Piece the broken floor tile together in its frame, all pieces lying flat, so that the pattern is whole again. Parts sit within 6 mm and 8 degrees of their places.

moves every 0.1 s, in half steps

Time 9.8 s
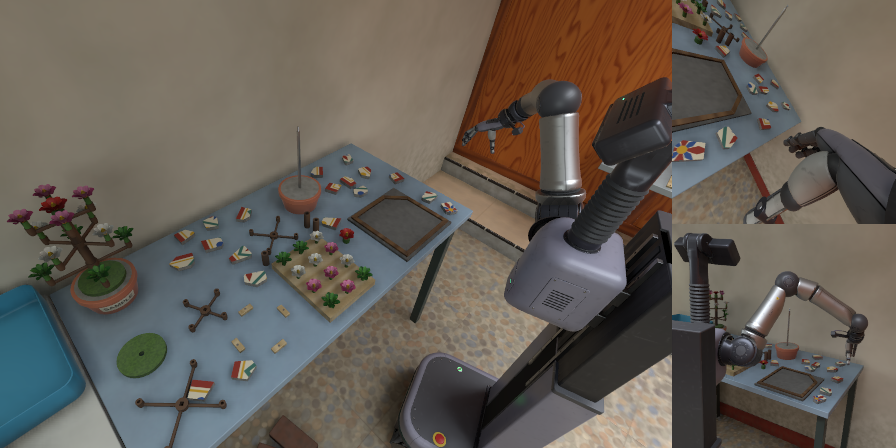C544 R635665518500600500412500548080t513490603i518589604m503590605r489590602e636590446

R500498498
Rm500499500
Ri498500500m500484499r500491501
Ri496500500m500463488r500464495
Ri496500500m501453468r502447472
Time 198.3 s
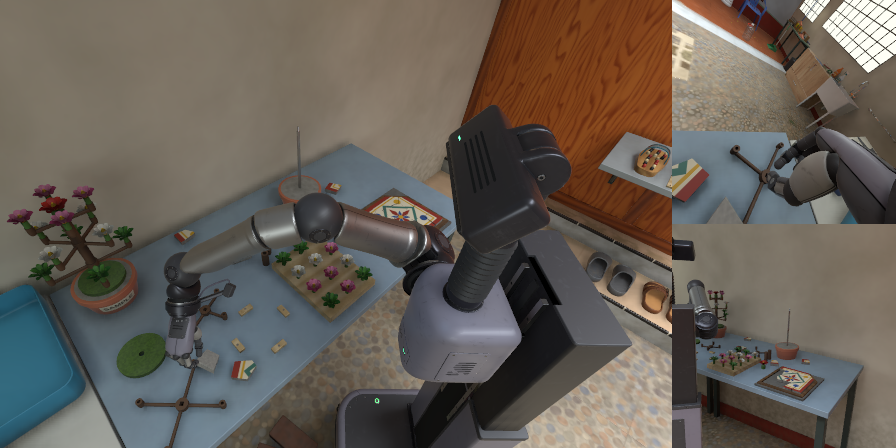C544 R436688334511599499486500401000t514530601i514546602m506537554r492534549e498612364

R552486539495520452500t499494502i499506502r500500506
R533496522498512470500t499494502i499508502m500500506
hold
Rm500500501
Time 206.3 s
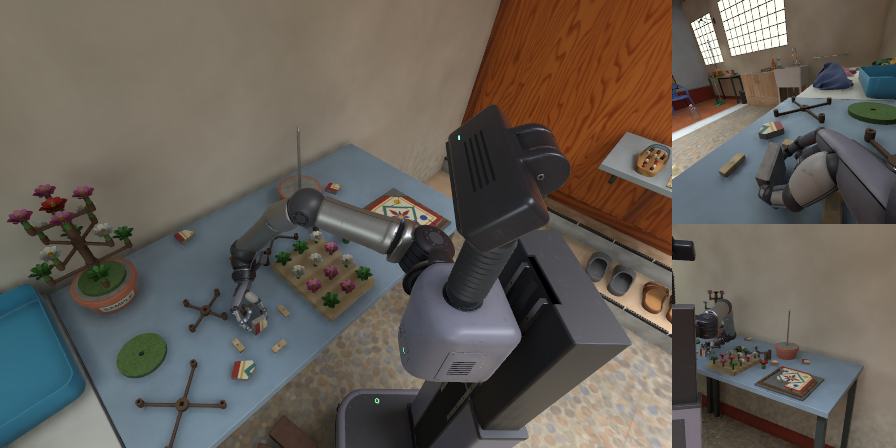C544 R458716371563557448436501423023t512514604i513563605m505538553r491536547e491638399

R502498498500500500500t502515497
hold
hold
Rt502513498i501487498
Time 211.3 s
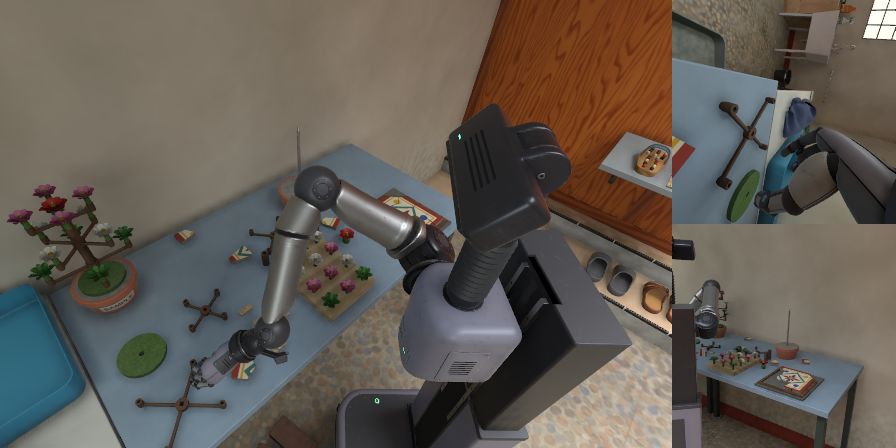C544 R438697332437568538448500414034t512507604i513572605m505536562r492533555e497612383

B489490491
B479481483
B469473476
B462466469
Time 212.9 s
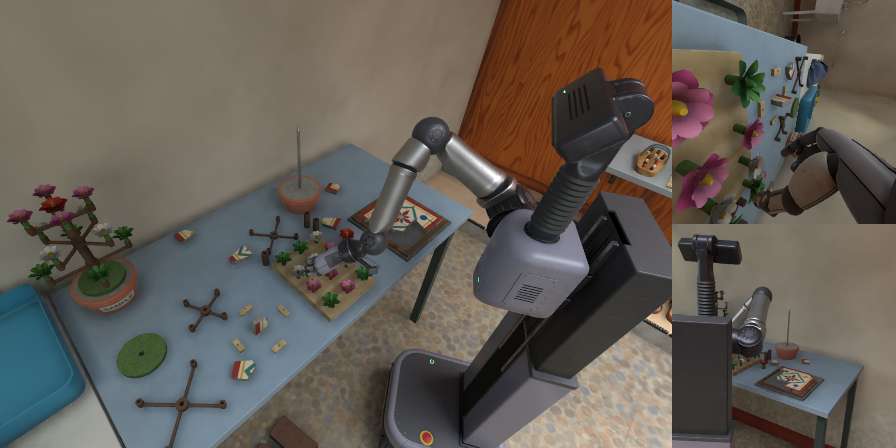C544 R493698404449568553428500431034t512507604i513572605m505536562r492533555e563612438

hold
hold
hold
hold
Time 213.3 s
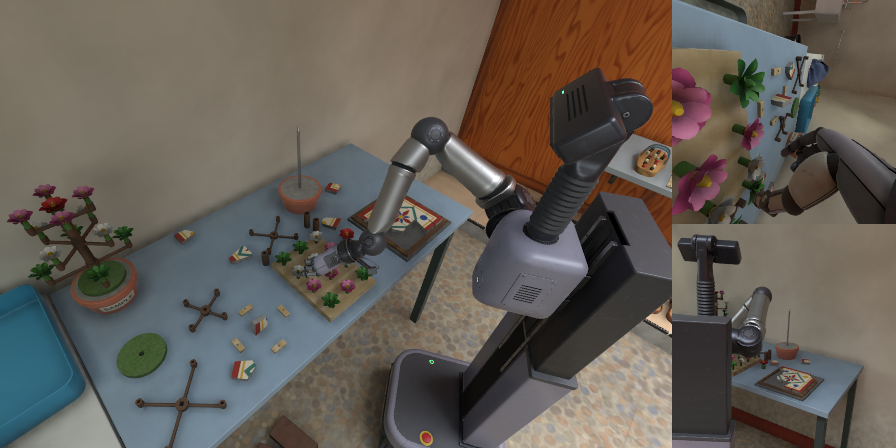C544 R493698404449568553428500431034t512507604i513572605m505536562r492533555e563612438

hold
R489500479500498500500
R475500453500494500500
R453500416500490500500
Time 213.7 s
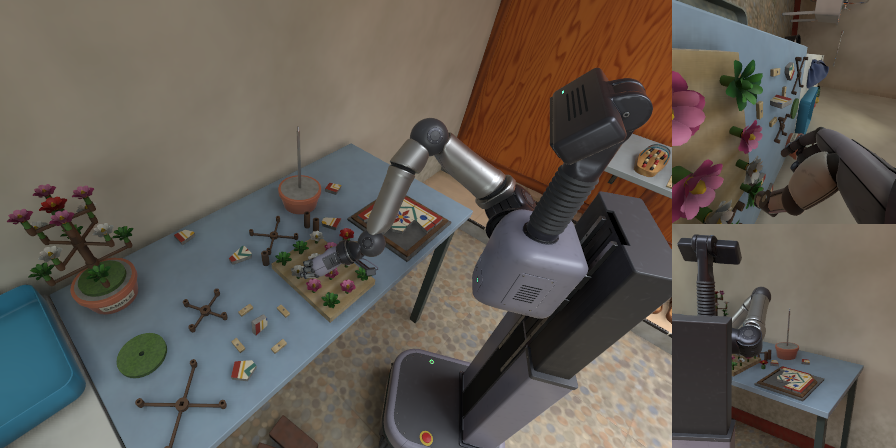C544 R492698402449568553428500430034t512507604i513572605m505536562r492533555e562612437

R435500383500486500500e463526414
R422500360500484500500e460538394
R416500348500484500500e464548384
R415506344500484502500e466566384
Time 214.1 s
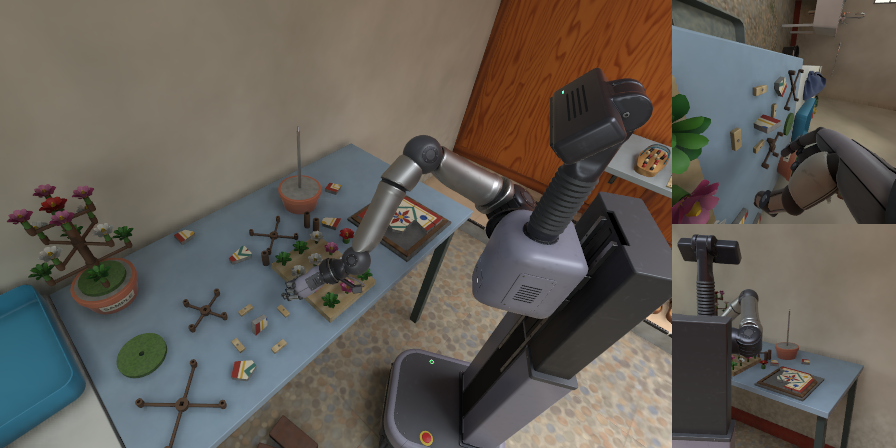C544 R480698383445568549433500425034t512507604i513572605m505536562r492533555e556617422

R420516352500484502500e465592406
R442534387e469602440
R464548432e474596469
R482542471e483570491
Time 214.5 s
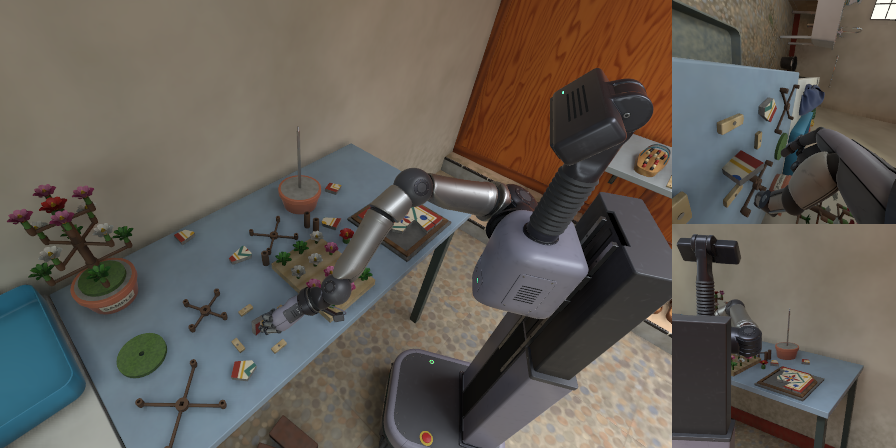C544 R469702364442568546439500421034t512507604i513572605m505536562r492533555e551631409

hold
hold
hold
hold
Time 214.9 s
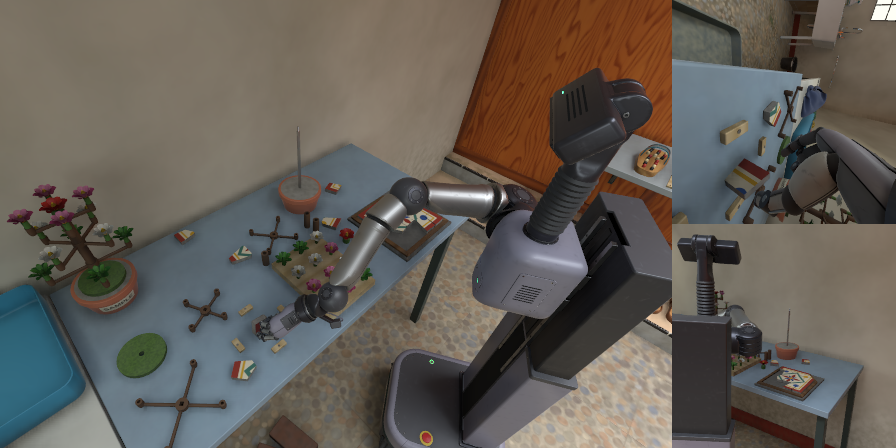C544 R468705363442567545439500421034t512507604i513572605m505536562r492533555e550636409

R502500500
R502502500
R494512506502500502500
R487524513
R481536517504500504500
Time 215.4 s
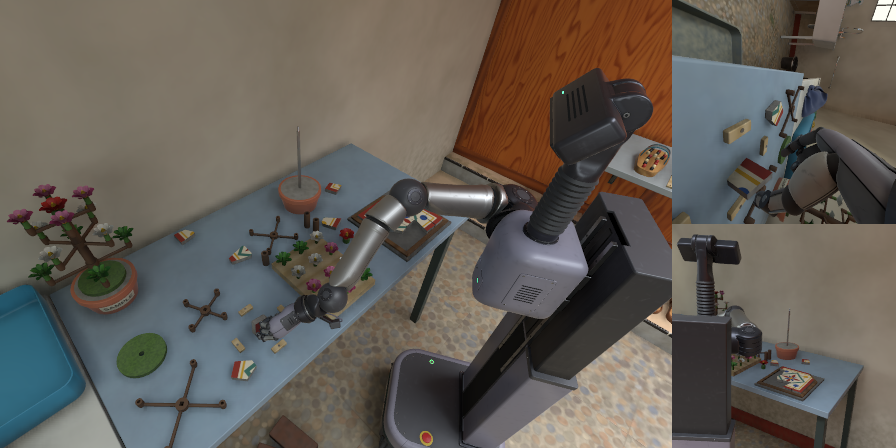C544 R467707364441567546439500421034t512507604i513572605m505536562r492533555e550637409

R477542521504500504500
R475542523504500504500
R475538523
R477528519502498502500
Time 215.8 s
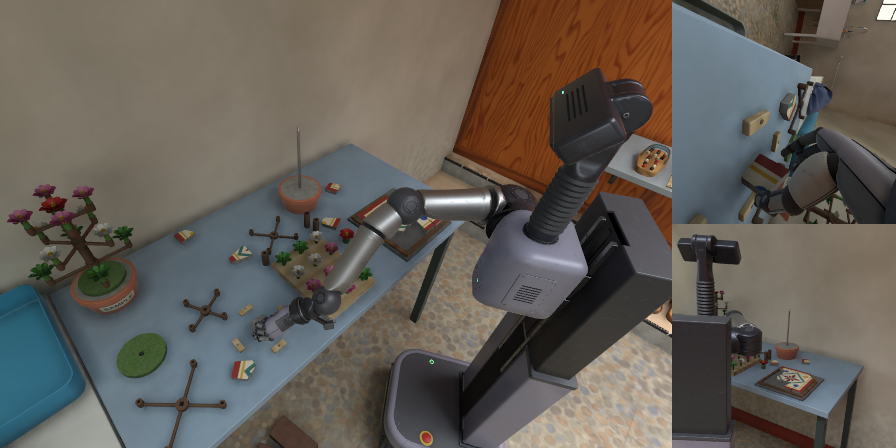C544 R463713367440565547439501421034t512507604i513572605m505536562r492533555e549643408

R483520513
R490510507
R496504504
hold
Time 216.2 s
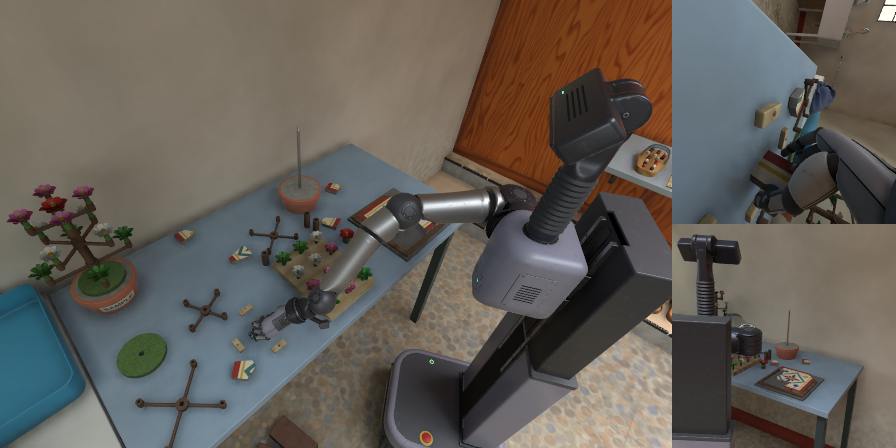C544 R461716369440564547439501420034t512507604i513572605m505536562r492533555e549646408

hold
hold
hold
R502498498500504498500t500508500i500492500
R502496498500506496500t500512500i500489500
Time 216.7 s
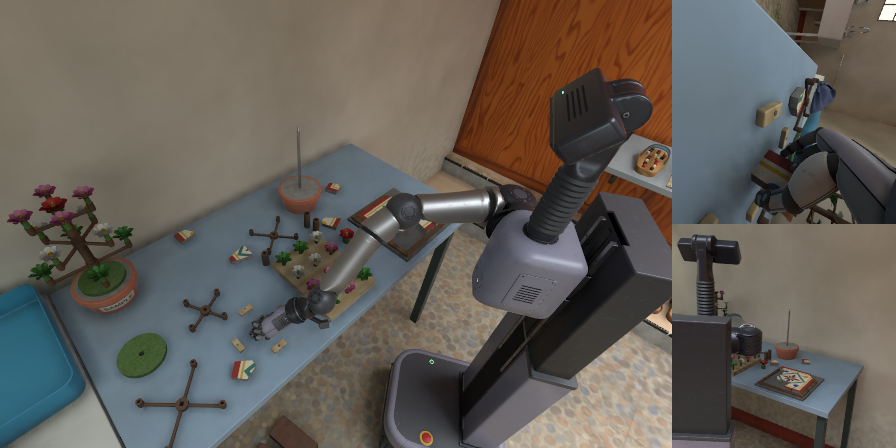C544 R461716369440565547439501421029t513511605i513567606m505536562r492533555e549647408

R502496496500506494500t500512500i500489500
R502496498500504496500t500503500i500497500
R502498498t500503499i501494499
R500494500t501508498i502488497m500500498r500500498
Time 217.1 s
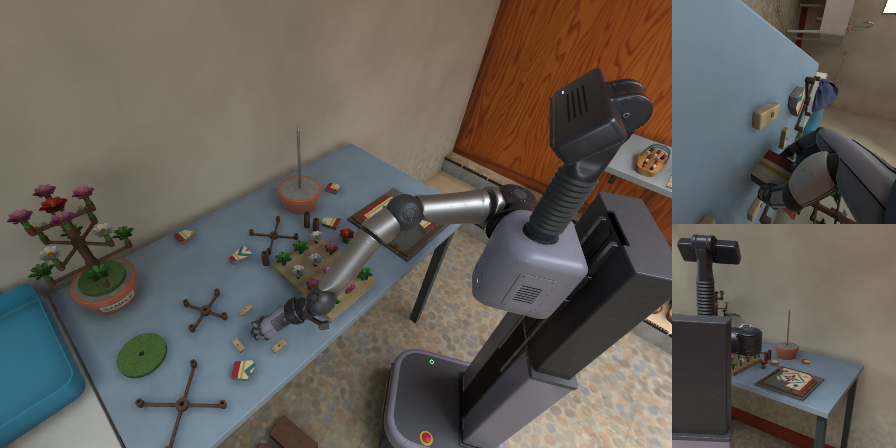C544 R461716369443566549437502422024t513513605i513564606m505536562r492533555e549646407

R500474500t501514498i502485497m500500497
R500448500r500500497
R498414500494498500500t501516497i501486497m500500497
R496392502488496501500r500500498e504430536
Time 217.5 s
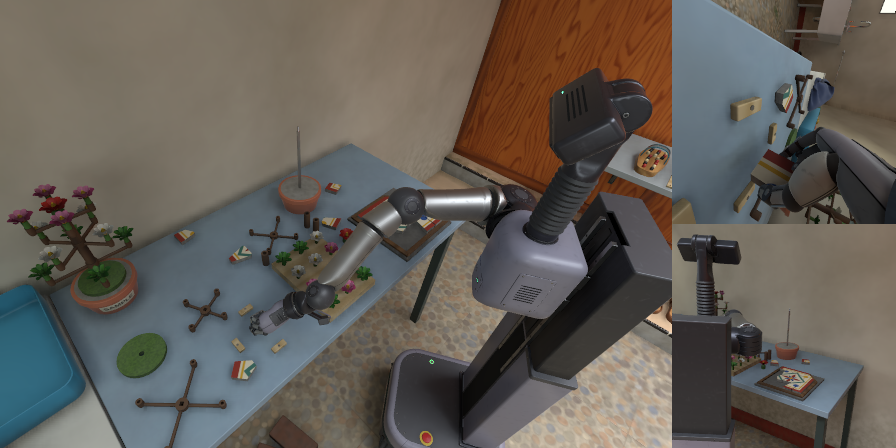C544 R461708369442567548437501422023t513514605i513563605m505537558r492533552e550642408

R486394507468490502500m500500497r500500498
R477412513448484501500
R473432528430478500500m500500497r500500498
R476444543420474496500
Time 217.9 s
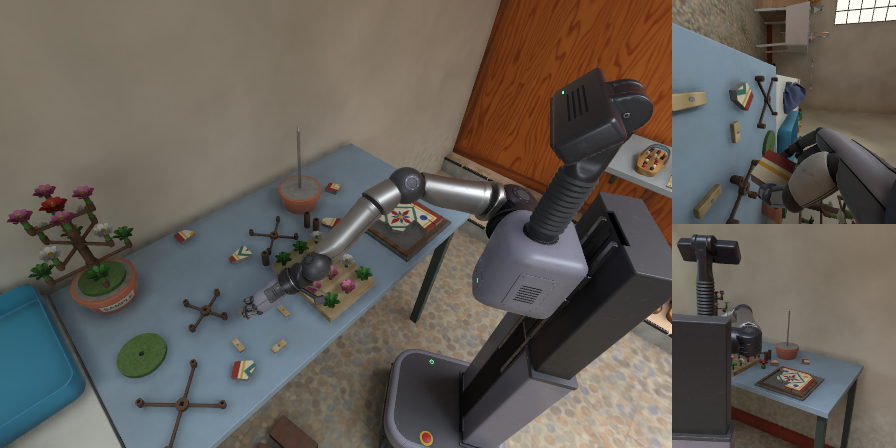C544 R457695370439576523444479420023t513514604i513563605m505537555r492534550e550635419

R492450565419470492500
R507452584423468488500m500501498r500501498
R526458601431466484500
R542466612439466481500
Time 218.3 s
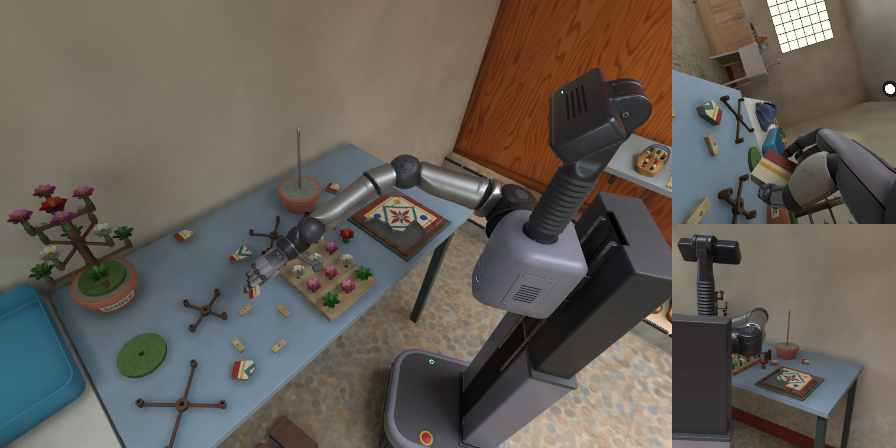C544 R458688382444580481455451426023t513514604i513563605m505538553r492534548e553638438

R559478621449468477500e539484584
R573488628458470472500r500501499
R583496630468472470500
R589506631476472467500
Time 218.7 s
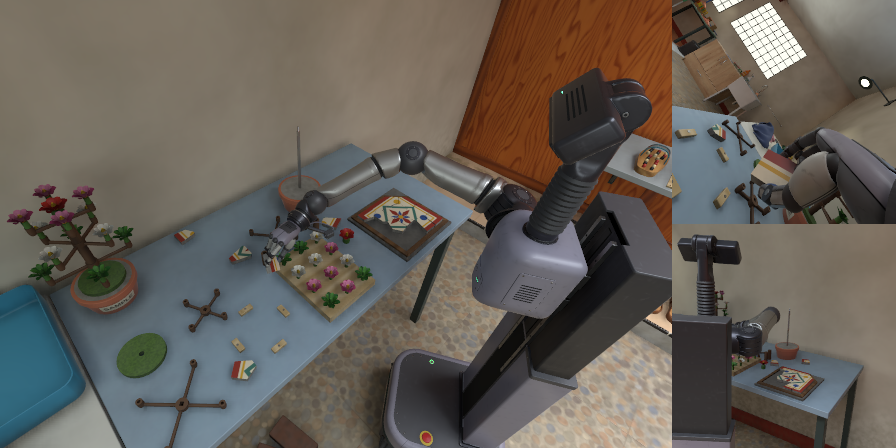C544 R469686400460579454459440431023t513514604i513563605m505538553r492535547e560636451

R595512629484476465500
R599518629490478462500
R603522625496480462500
R605524620500482460500
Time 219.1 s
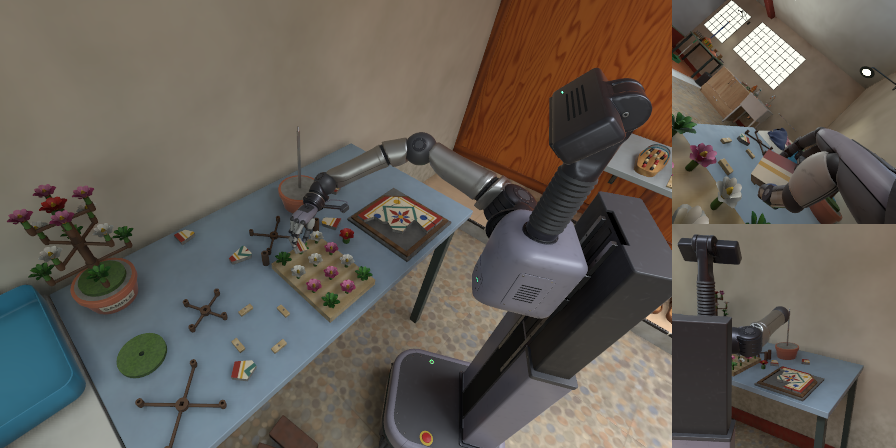C544 R486689420481582445456443430023t513514604i513563605m505538553r492535547e566634460

R607526618504486460500
R607526616506488458500
R608524614508490458500
R610524610510492455500e537482526
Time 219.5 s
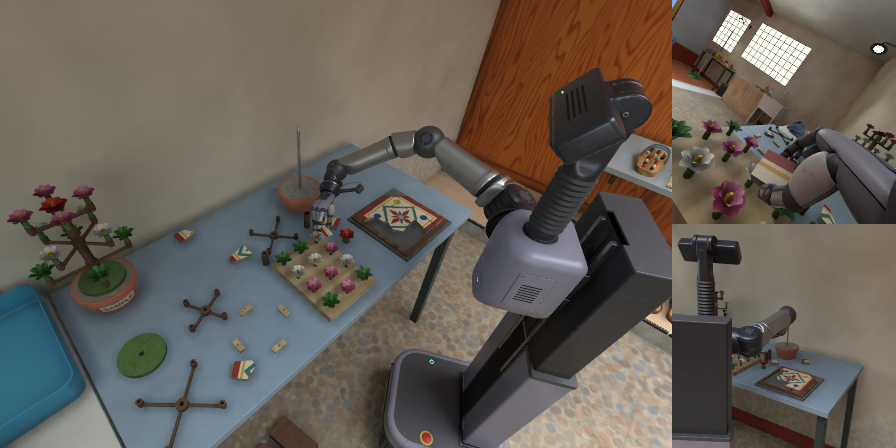C544 R503693438503584446450455426023t513514604i513563605m505538553r492535547e573632466

R612522608512494455500e535482524
R614520606513496453500e533480520
R616516602515498453500
R616512600515498453500
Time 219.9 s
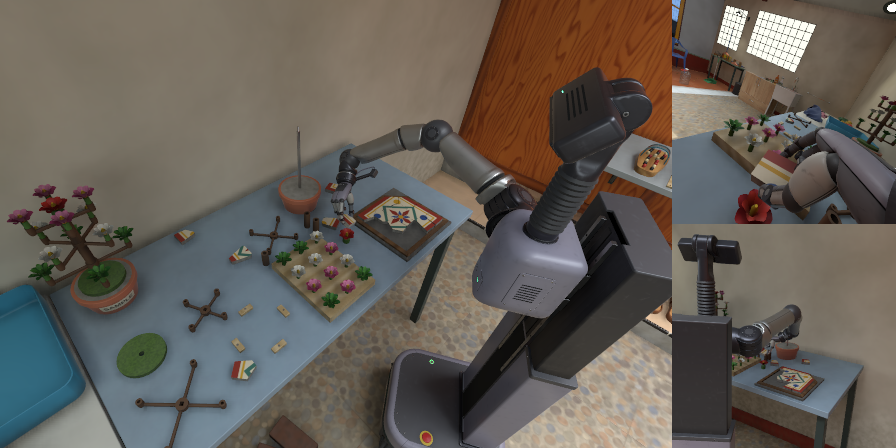C544 R521696455525584452442473423023t513514604i513563605m505538553r492535547e579630470

R618510598517500451500
R615510592517502453500
R600528579516504459500
R581548560512502467500
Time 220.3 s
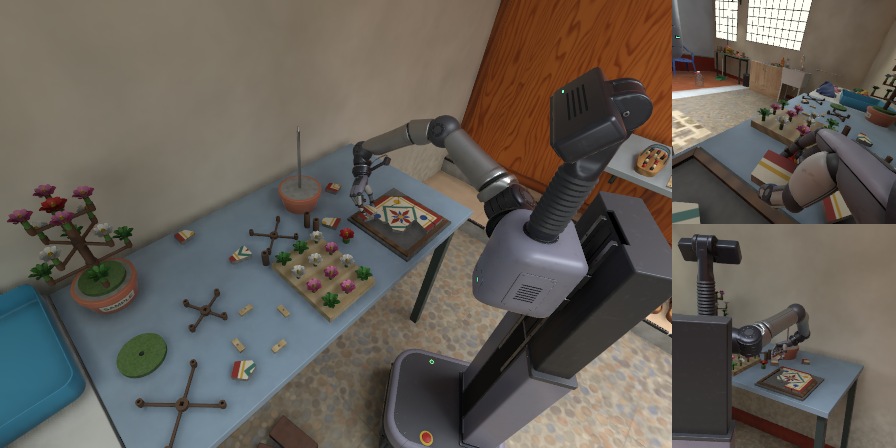C544 R539699469544579457437493423023t513514604i513563605m505538553r492535547e584627473

R552564537509502477500
R527566519
R510550507
R502530500
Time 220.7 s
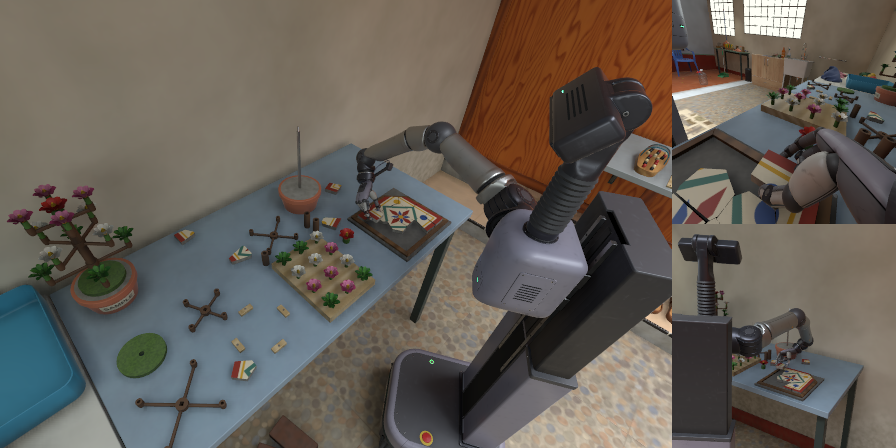C544 R544709473550576459436500423023t513514604i513563605m505538553r492535547e583633474

hold
R500504498
hold
hold
hold
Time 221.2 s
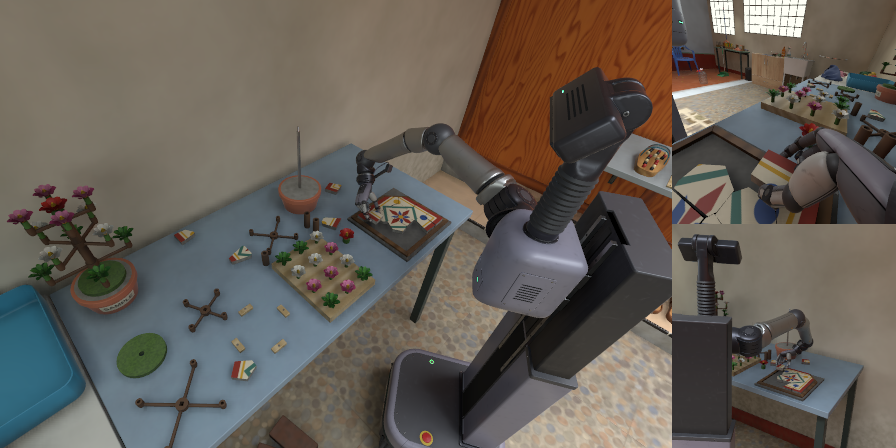C544 R544710473550577459436500423023t513514604i513563605m505538553r492535547e583634474

R500502496498500494500
R500506494495500488500
R498508494495500482500
R498508496495500480500
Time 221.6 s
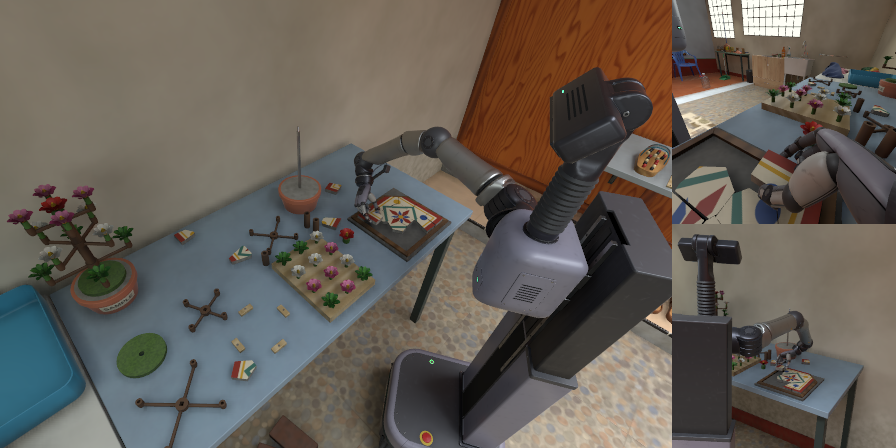C544 R544711472554573458436502423023t513514604i513563605m505538553r492535547e581637473

R498510496497500484500
R498510498497500490500
R500510498
hold
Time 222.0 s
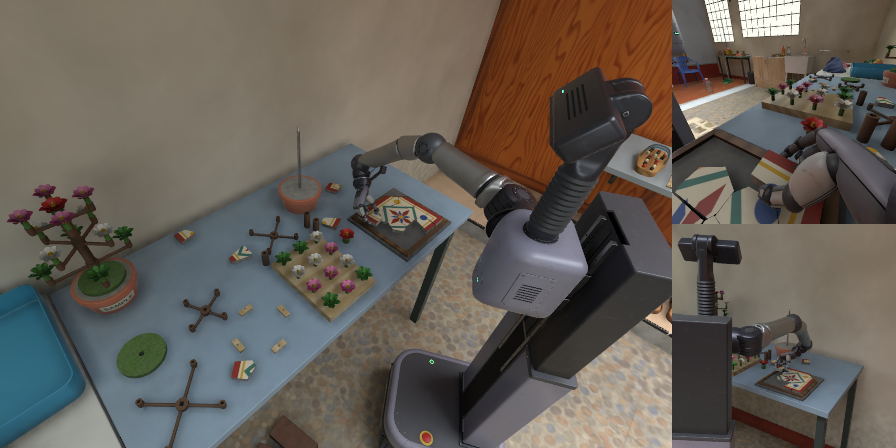C544 R544713472558569457437505423023t513514604i513563605m505538553r492535547e578641472

R502504500
R504502502
hold
hold
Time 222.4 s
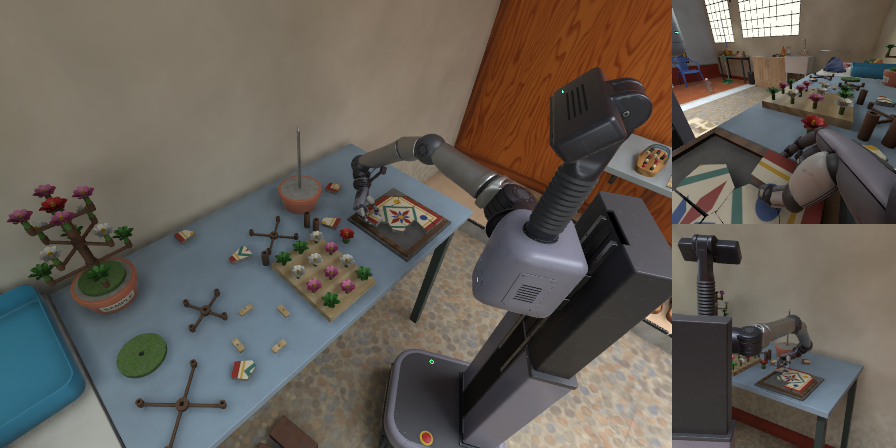C544 R544713473558569456437505423023t513514604i513563605m505538553r492535547e578642472

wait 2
R500500498t501511498i501489498r500501500
Rt500504500i500496500r500501500
Rt500499500i500501500r500499500
R502492498t500498500i500502500r500499500
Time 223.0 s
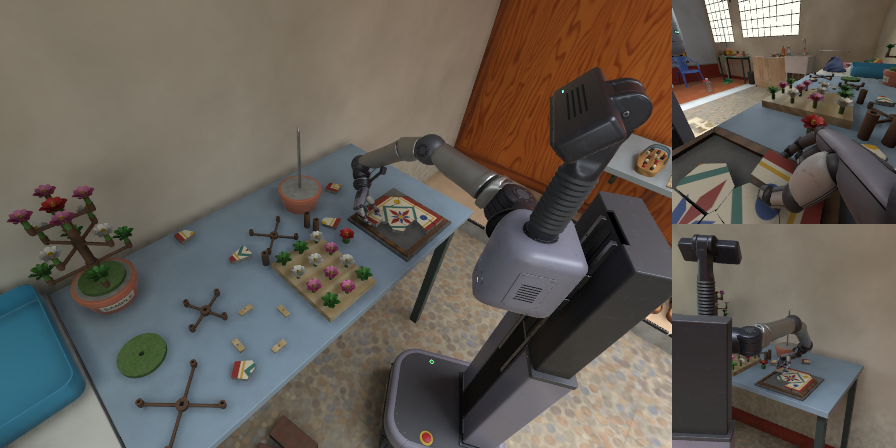C544 R544713473558569456437505423025t512513605i512564605m505538553r492536547e578642472

R502474498t500497500i500503500
R502448498t500496500i500504500
R502412498t500496500i500505500m500499504r500499504
R502382498502500498500m500498506r500498505
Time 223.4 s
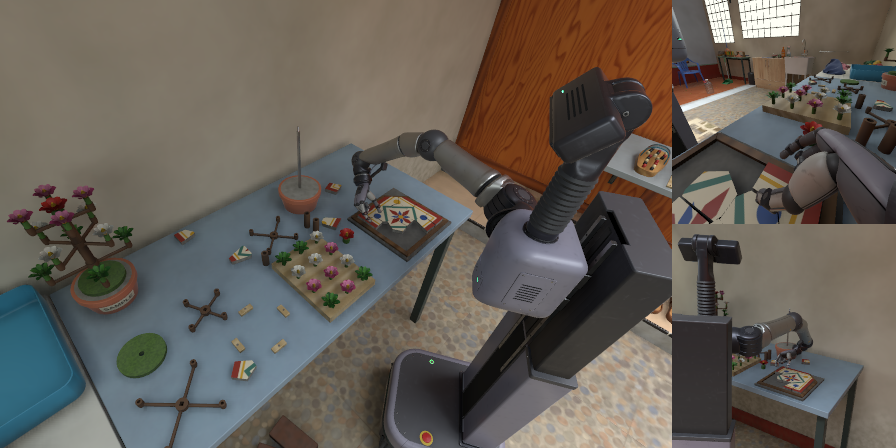C544 R544707473558569457437505423031t512509604i512568605m505537554r492535547e580637473

R500370494506500494500m500499506r500498505
R495376488515498485500m500500505r500500505
R485412481532498470500m500501504
R473452475550498457500r500501503
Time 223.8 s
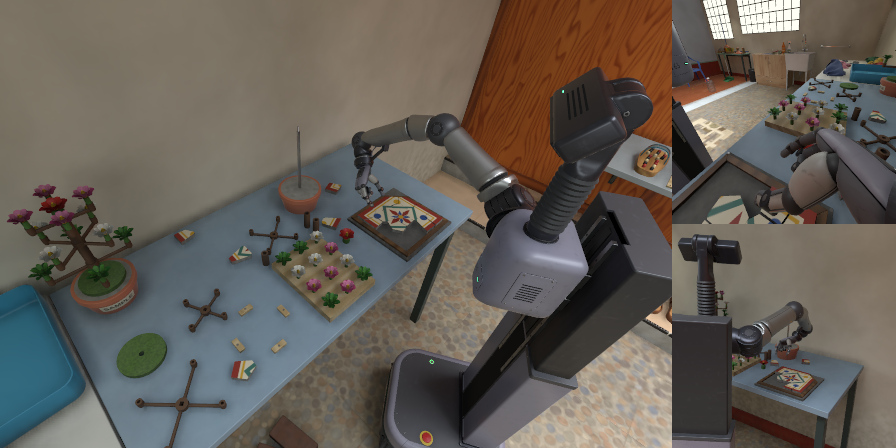C544 R544689472563568461438514423033t512508604i512570605m505536561r492534554e582624470

R460482472565502452500
R448494471574506458500e427466408
R438498473578512470500e431468404
R430498474579516482500
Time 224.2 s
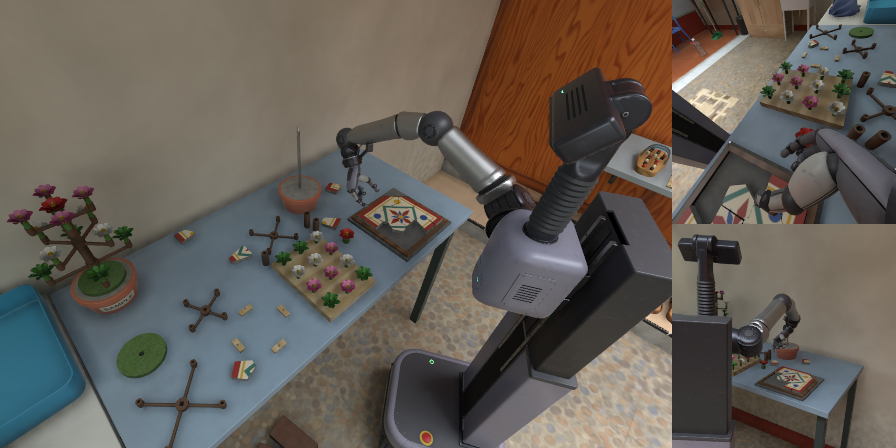C544 R537687469578560483444554437033t512508604i512570605m505537562r492534555e572618458

R420498474578522494500
R412496475574526504500
R406496473569528516500
R402496473561530525500
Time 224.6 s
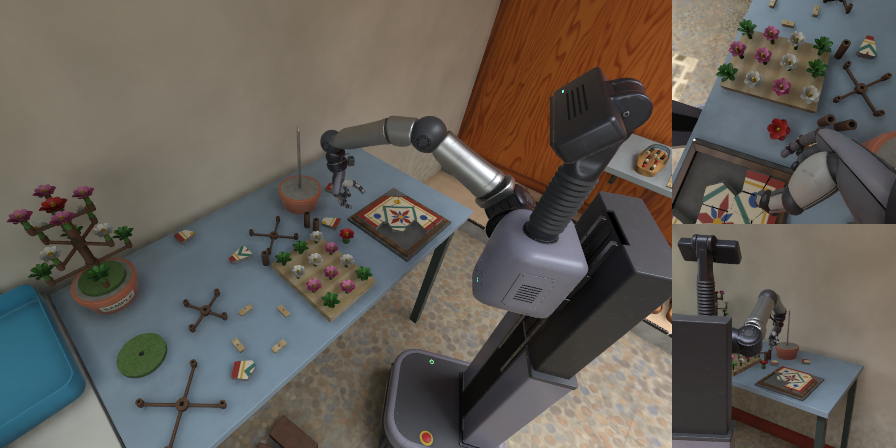C544 R524686466578563498440575472033t512508604i512570605m505537562r492534555e564615443

R398494470554532533500
R396494470548534539500
R394494468541536546500
R394494466535536550500
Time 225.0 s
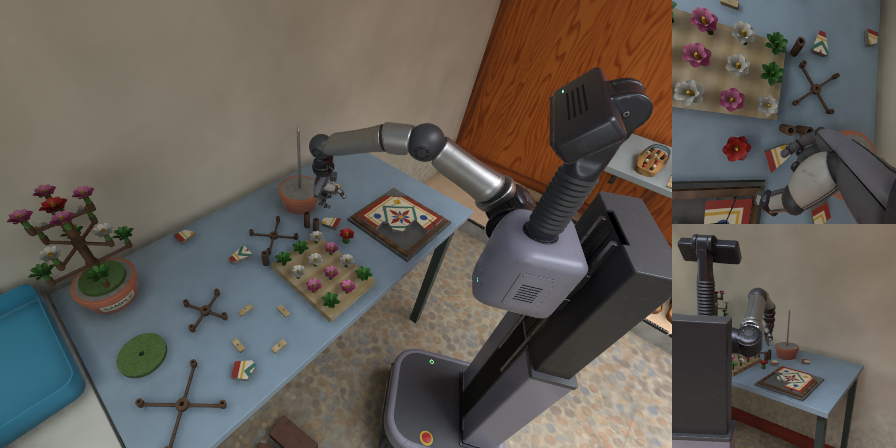C544 R507686462565575505424565504033t512508604i512570605m505537562r492534556e560614433

R394494464527538555500
R394494464521538555500
R396494464515538557500
R398494464509536560500
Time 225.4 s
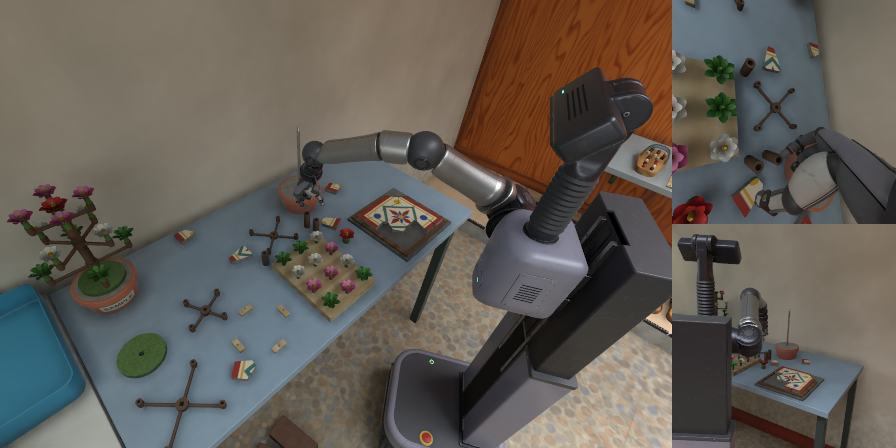C544 R489686457542590505413539529033t512508604i512570605m505537562r492534556e558615424

R402494461505536562500
R406498463501534562500
R422518468497530554500
R439540475496524544500
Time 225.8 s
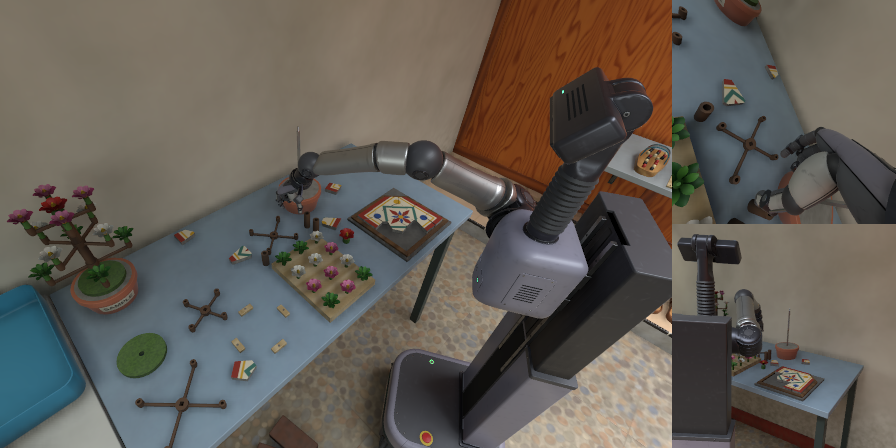C544 R473687451512599502412510546033t512508604i512570605m505537562r492534556e556617418

R463560486
R481564491499508516500
R494548496
hold
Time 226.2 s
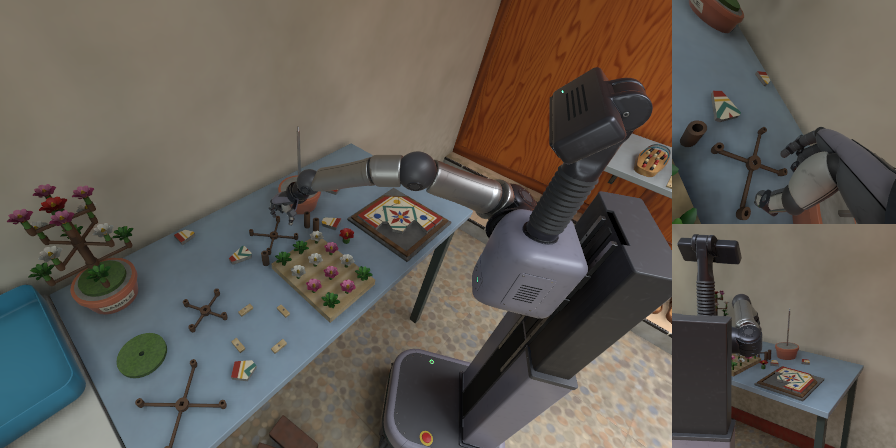C544 R468696450500600500414500552033t512508604i512570605m505537562r492534556e553623416

hold
hold
hold
B500501500
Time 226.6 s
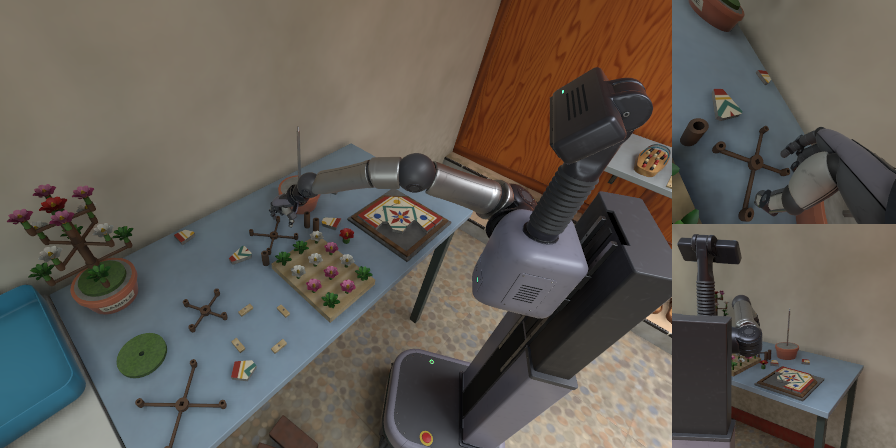C544 R468697450500600500414500552033t512508604i512570605m505537562r492534556e553624416

B502506497
R502498498 B507515492
B512526487
B516536482
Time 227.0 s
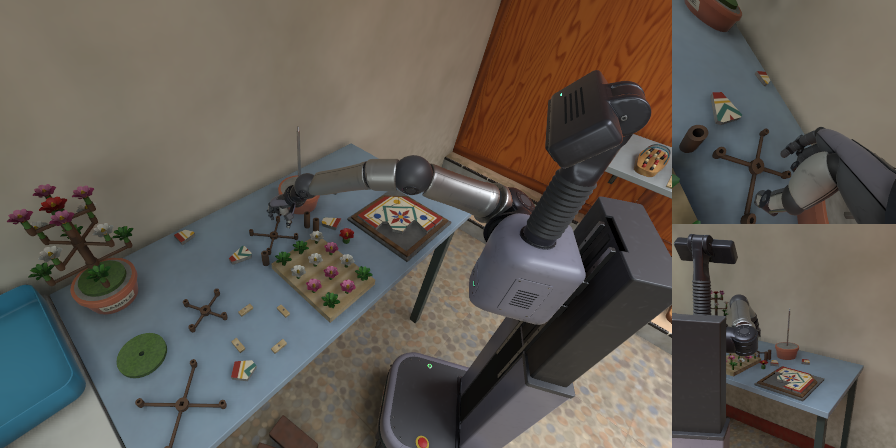C544 R465697448500600500416500554033t512508604i512570605m505537562r492534556e550624413

B520545477
B524552473
B526557471
B528561469
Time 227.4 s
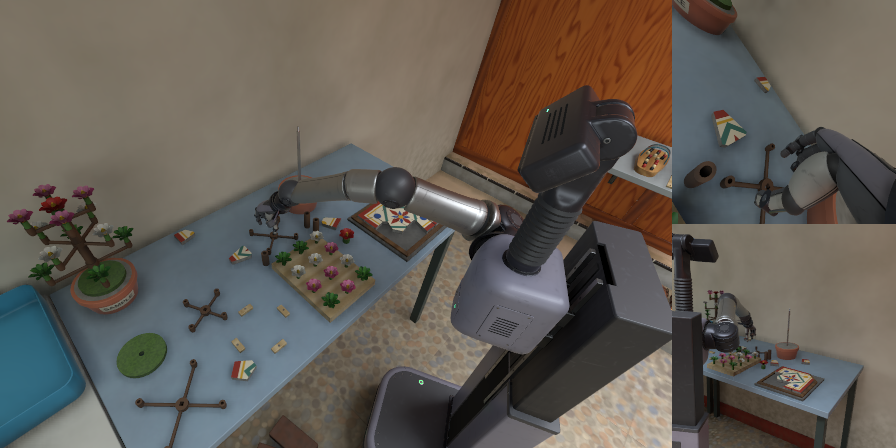C544 R455697442500600500420500560033t512508604i512570605m505537562r492534556e539624401

B529563468
B529562468
B527559469
B525555471
